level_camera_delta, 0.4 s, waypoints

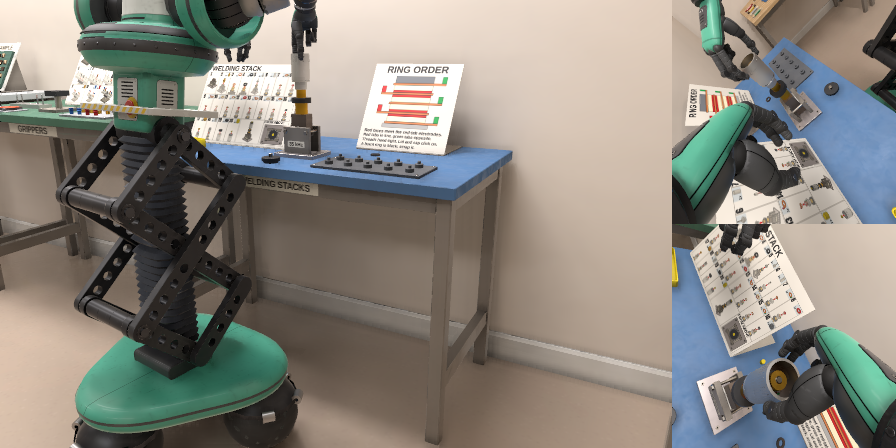R -107 4 1672, 1 100 -1, -15 1 99, 61, tips 15 9 125, 24 85 125, 6 85 125, -10 40 66, -22 40 59. L -322 9 1818, 0 100 0, -79 0 61, 36, tips 15 -21 124, 24 -73 126, 6 -72 125, -10 -40 66, -21 -39 60. Base. Camera 1049, 0 30 95, 100 1 0

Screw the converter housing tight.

R500500501500407501501t500500500m500500500r500500500l501500499 L500500500500500500499t500500500r500500500l500500500 B500500500
